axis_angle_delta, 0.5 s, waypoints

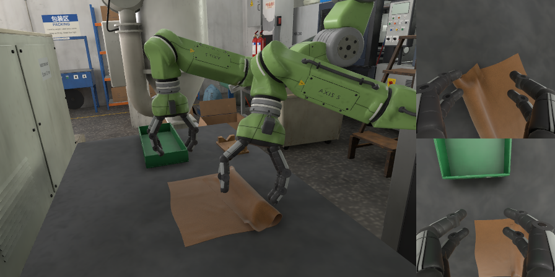R 594 -219 85, -1 0 -100, -100 -1 1, 61, tips 18 -39 147, 18 38 147, -18 38 147, -18 -39 147. L 487 45 72, 33 28 -90, 90 -37 22, 79, tips 18 47 147, 18 -48 147, -18 -48 146, -18 48 146. Base. Camera 675 510 358, -22 -92 -33, -97 25 -5

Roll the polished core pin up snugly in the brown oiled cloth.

right position: 0.1 0.0 0.0; rotation: -0.24 -0.97 0.07 0.3; gripper: 6.2; thumb: 0.0 0.0 0.0; index: 0.0 0.0 0.0; middle: 0.0 0.0 0.0; ring: 0.0 0.1 0.0
left position: -0.8 -4.7 0.2; rotation: 0.55 -0.49 -0.68 34.8; gripper: 8.0; thumb: 0.0 0.1 0.0; index: 0.0 0.0 0.0; middle: 0.0 -0.1 0.0; ring: 0.0 0.0 0.0
base: 0.0 0.0 0.0
